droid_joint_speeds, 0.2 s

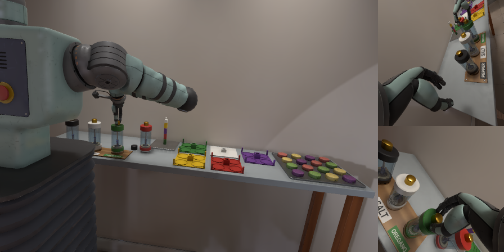R joints 55 53 -58 136 73 -108 108, 382 -109 1006, -2 0 -100, 98 22 -2, 26, tips 12 20 104, 20 59 105, 6 59 105. L joints 102 100 -114 136 86 -34 29, 369 262 1046, 0 0 -100, -77 64 0, 33, tips 13 -17 104, 20 -62 105, 6 -62 105. Torso joints 319. Base. Camera -517 -514 1244, 97 8 -24, 11 -99 8

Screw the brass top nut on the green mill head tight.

[-0.27, 0.45, 0.37, -0.25, 0.19, 1.90, -3.12, 0.67, 0.000, 0.000, 0.000, 0.000, 0.000, 0.000, 0.000, 0.000, 0.000, 0.00, 0.00, 0.00, -0.01, 0.01, 0.01, -0.02, 0.60, 0.000, 0.000, 0.000, 0.000, 0.000, 0.000, 0.000, 0.000, 0.000, 0.000, 0.000, 0.000, 0.00]
